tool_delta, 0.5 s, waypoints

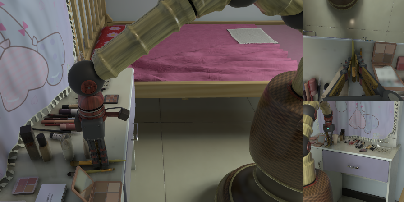R -150 583 502, 0 100 1, 12 1 -99, 10. Camera 607, 0 59 80, 100 0 0

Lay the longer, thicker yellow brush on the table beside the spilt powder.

R501494402500500498496
